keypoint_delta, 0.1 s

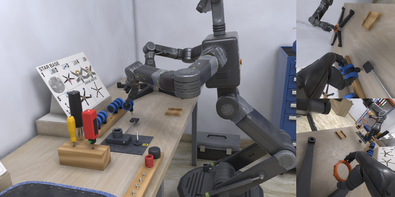R 11 479 1784, -1 100 0, 4 0 -100, 70, tips 15 4 124, 24 91 126, 6 88 125, -10 42 56, -22 42 51. L -117 461 1336, -44 89 10, -24 0 -97, 41, tips 16 -19 124, 24 -74 125, 6 -74 125, -10 -43 56, -22 -42 51. Base. Camera 591, -1 32 95, 100 4 0

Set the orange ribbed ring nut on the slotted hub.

R504495534487500486512502518t501518499i499490500m500492499r500499500l501499501 L500500500504500514497500485t503462487i498521495m500518494r500500500l501501500 B500500500
